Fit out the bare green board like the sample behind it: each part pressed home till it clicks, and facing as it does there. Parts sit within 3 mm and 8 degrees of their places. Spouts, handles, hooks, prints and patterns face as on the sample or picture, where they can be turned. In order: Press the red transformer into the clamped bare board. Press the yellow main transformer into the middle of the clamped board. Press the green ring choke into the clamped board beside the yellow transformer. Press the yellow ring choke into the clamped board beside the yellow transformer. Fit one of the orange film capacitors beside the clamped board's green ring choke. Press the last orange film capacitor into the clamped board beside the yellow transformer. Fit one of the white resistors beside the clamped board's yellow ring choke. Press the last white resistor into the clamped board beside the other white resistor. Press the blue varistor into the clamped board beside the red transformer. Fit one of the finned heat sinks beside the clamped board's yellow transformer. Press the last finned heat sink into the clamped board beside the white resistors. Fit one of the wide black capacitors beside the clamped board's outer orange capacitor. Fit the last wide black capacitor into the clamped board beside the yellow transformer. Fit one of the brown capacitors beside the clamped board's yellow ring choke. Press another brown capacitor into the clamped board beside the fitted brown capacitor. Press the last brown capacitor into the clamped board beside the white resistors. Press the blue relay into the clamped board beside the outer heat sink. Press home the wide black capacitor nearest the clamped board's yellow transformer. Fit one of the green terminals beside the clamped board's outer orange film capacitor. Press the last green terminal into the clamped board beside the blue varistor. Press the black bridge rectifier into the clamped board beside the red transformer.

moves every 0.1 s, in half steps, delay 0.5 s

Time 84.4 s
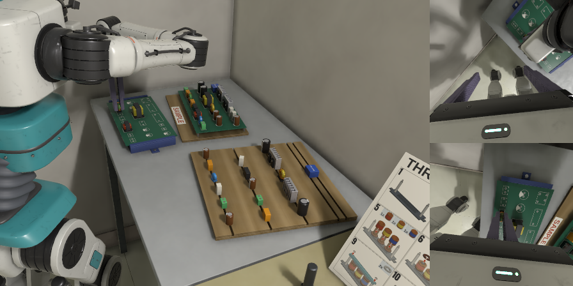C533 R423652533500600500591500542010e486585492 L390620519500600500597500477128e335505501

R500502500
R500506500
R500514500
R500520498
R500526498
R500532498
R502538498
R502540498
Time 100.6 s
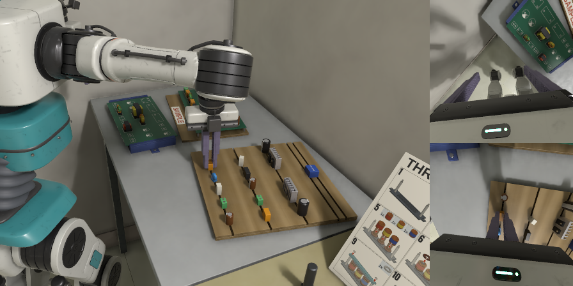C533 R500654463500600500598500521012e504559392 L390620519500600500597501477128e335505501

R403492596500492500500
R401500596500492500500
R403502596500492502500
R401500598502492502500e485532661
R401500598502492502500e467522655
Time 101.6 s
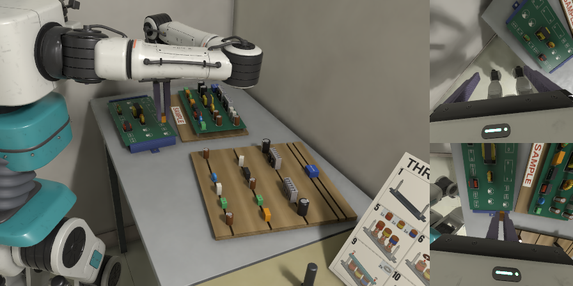C533 R459639503500600499595500531012e512576456 L390620519499600500597501477128e336505501

R418504582502492502500
R438512563
R457522545502496500500
R477532524
R492538510
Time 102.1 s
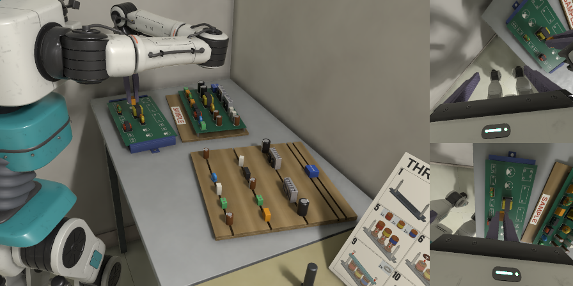C533 R432639529500600499593500538012e491579489 L390620519499600500597501477128e336505501

R498536502
R500528500
R502516500
R502508500
hold
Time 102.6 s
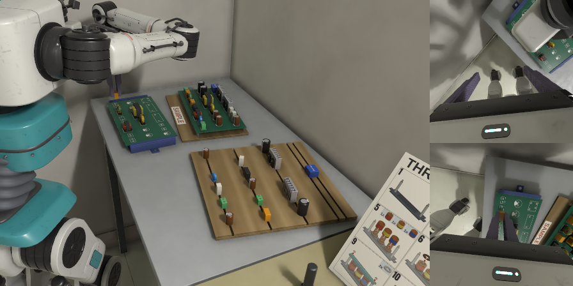C533 R419644542501600499591500541012e479582497 L390620519500600500597501477128e336505501

hold
hold
R500506500
R500512500
R500516500
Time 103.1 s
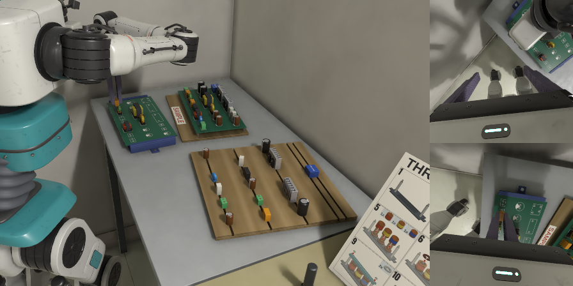C533 R419650542500600500591500541012e479584497 L390620519500600500597500477128e335505501

R500512500
R500508500
hold
hold
hold
R500506500
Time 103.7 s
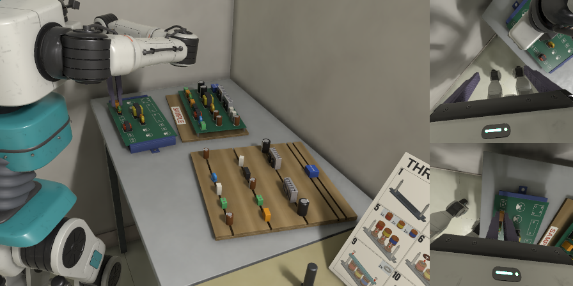C533 R419652542500600500591500541012e479585496 L390620519500600500597500477128e335505501

R500514500
R500518498
R500518498
R500518498
R500524498500500500500
R500526498
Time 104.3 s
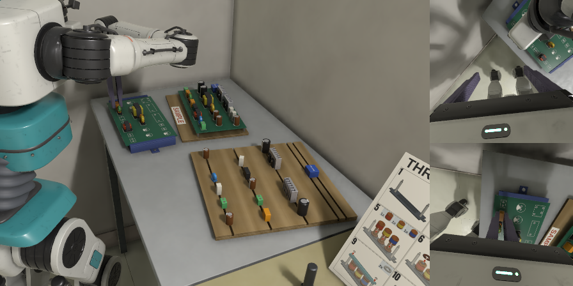C533 R419654542500600500591500541012e479586496 L390620519500600500597500477128e335505501

hold
hold
R500514500
R500506500500500500513
R500504500
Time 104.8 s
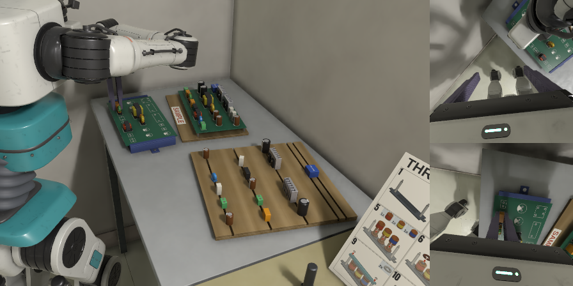C533 R419655542500600500591500541012e479586496 L390620519500600500597500477128e336505501

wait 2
R504500501
R502482502
R502464502
R500458500
R500466500
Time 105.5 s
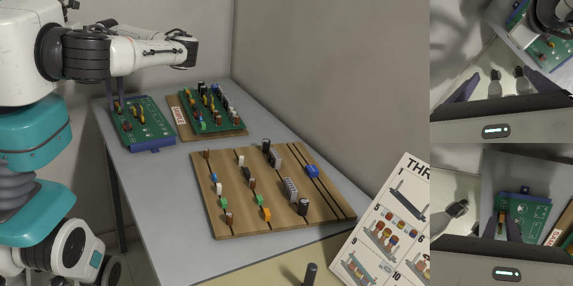C533 R419655542500600500591500541025e479586496 L390620519500600500597500477128e335505501

R500482500
hold
hold
R500500500500500500475
hold
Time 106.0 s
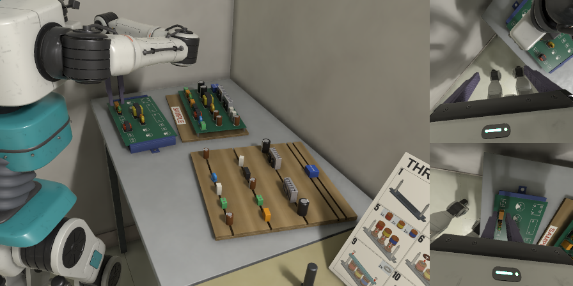C533 R419648542500600500591500541025e480583496 L390620519500600500597500477128e335505501

hold
hold
hold
R500508500
R500516500
R500520500
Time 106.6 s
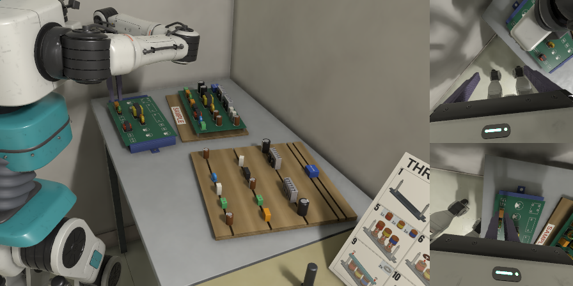C533 R419647542500600500591500541000e480583496 L390620519500600500597500477128e335505501

R500522500
R500522498
R500530498
R500538498
R500544498
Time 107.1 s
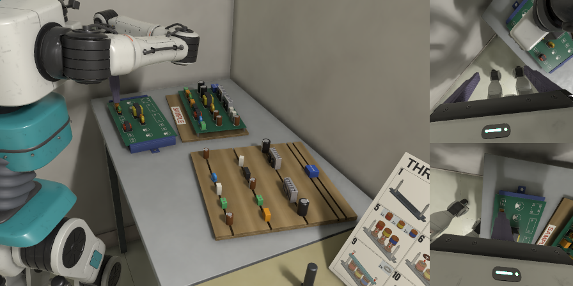C533 R419649542500600500591500541000e479584496 L390620519500600500597500477128e335505501

R500546498
hold
hold
R500526498
R500506500
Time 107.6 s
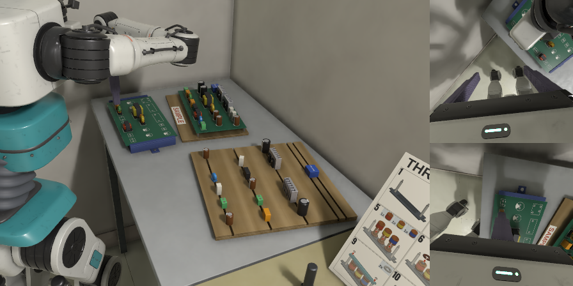C533 R420650542500600501591499541000e479584496 L390620519500600501597500477128e336504501

R500494500
R500482498
R505466495
R513460487500500500531
R532470470500502500500
R554484449500504500500
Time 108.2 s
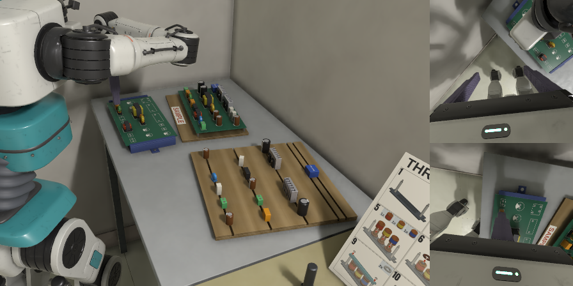C533 R420649542500600500591500541000e479584496 L390620519499600500597501477128e335505501

R573494426
R585498413498504500500
R592500407e585488397
R593502405498504500500
R591502404498506498500
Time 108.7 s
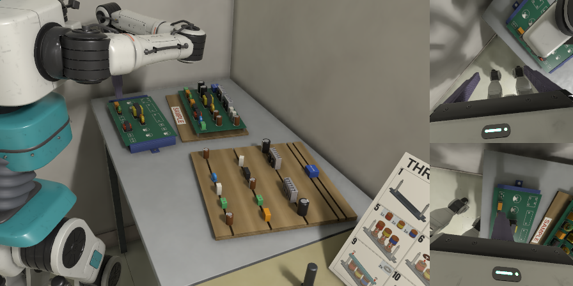C533 R426642535500600501592500540012e488581491 L390620519500600500597500477128e335505501

R591500404498506498500
R591500404
R591502402498504500500
R591500402498504500500
R589500402498504498500
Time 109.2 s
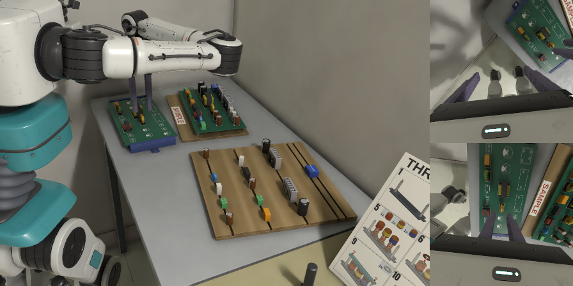C533 R451641510500600501593500536031e509578462 L390620519500600500597500477128e335505501

R589500402500506498500
R588500400e450456349
R588500400498504500500
R589500402498506500500
R588502400498506498500
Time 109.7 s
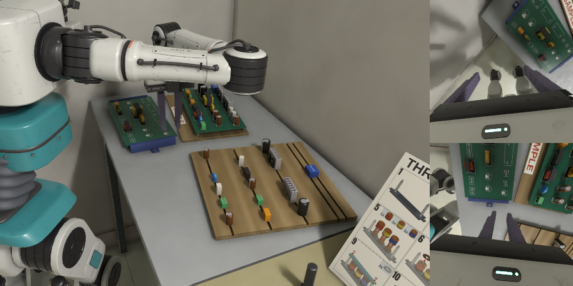C533 R476641484500600501594500533031e514568419 L390620519500600500597500477128e335505501

R588500398500504498500e424476417
R586500399500504498500e429486432
R586500399500504498500e439490450
R584500399498504498500e450492462
R582500401498504500500e463496473
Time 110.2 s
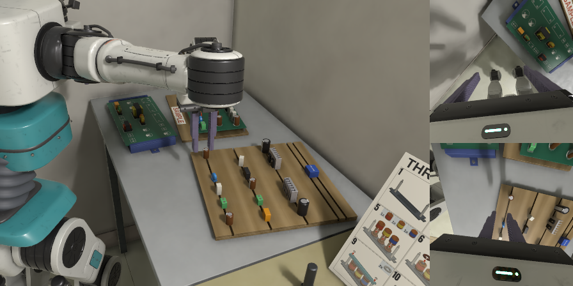C533 R500642457499600500596500528031e497557383 L390620519500600500597500477128e335505501

R574506409498504500500e478502484
R563512424e490506492
R545522447500502498500
R527530467
R513528483
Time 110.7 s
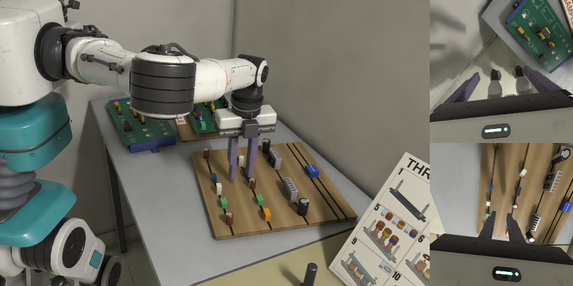C533 R521641432500600501597500524031e483555371 L390620519500600500597500477128e335505501

R505522495
R500514500
R500508502
hold
hold
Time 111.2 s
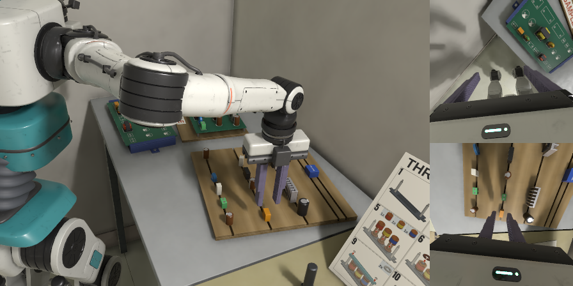C533 R534647416500600501597500522031e480557368 L390620519500600500597500477128e335505501

hold
R500506498500504500500
R500516498500510500500
R500522498500510500500
R500524500500506500500
R498520500
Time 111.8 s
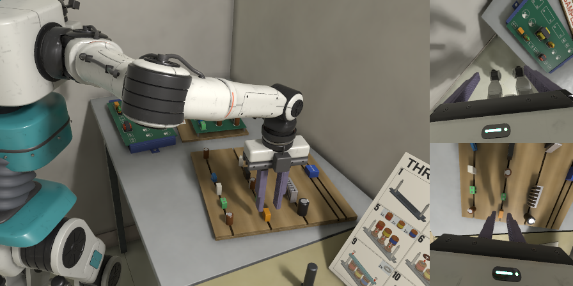C533 R534650416500600500597500522031e481557369 L390620519500600500597500477128e335505501

R500512500500500500469e502510500
R500506500
hold
hold
hold
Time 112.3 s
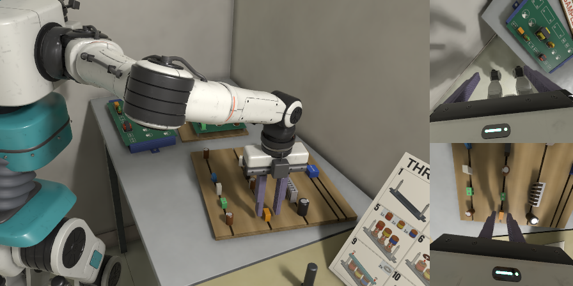C533 R534654415500600500599500516031e482558369 L390620519500600500597500477128e335505501

hold
R500498500
R500488500
R497472503
R487448515
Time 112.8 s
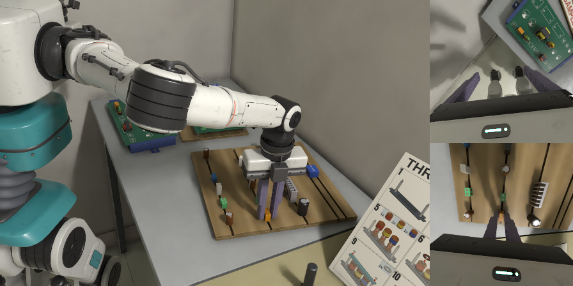C533 R534656415500600500599500516012e482559369 L390620519500600500597500477128e336504501

R477430534500498500500e489480496
R458436559500496500500e499482504
R442456579498496500500e513488511
R431478594500494502500e527496521
R426492597500494502500e540500530
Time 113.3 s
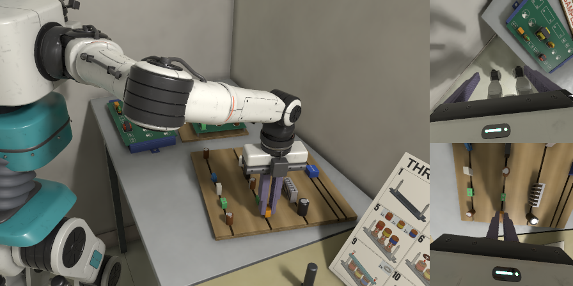C533 R533649417500600500599500516012e481557369 L390620519499600500597501477128e336504501

R424500597500494502500e550506538
R422500598502494502500e556514549
R419500596502494502500e560514558
R419500594500494500500e568518573
R419502594500494500500e572530584
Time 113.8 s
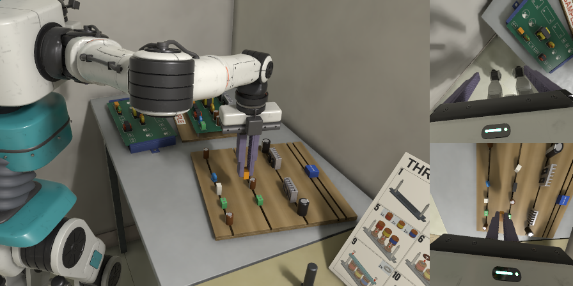C533 R517639438500600499598500521012e485554373 L390620519499600500597501477128e335505501

R416502593502494502500
R416500591502494502500
R414500589500494502500
R412500590500494500500
R411500588500494500500
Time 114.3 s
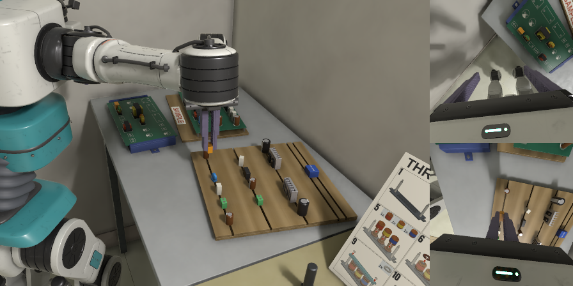C533 R495639464501600499596500527012e503559391 L390620519500600500597500477128e335505501

R409500586502494502500
R406500585502494502500
R406500585502494500500e472530648
R406500583500494500500
R406500581500494502500
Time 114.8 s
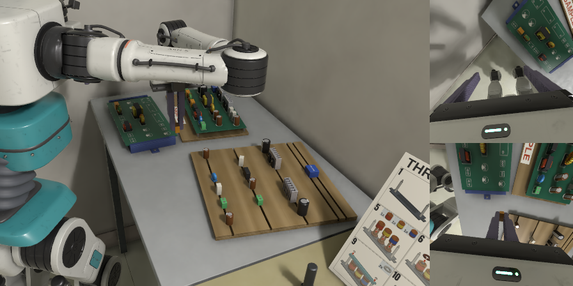C533 R471639488501600499595500532012e515571429 L390620519499600500597501477128e336504501

R405502577502494502500
R413512567502494502500
R425522558502494502500
R446534541
R467540526
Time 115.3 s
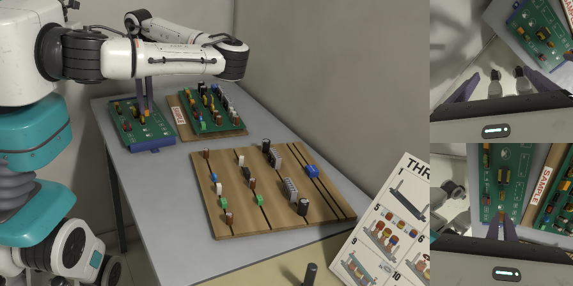C533 R445639511500600499593500537012e506580468 L390620519499600500597501477128e335505501

R484536512502498502500
R495528503
R500516500
R502508500
hold
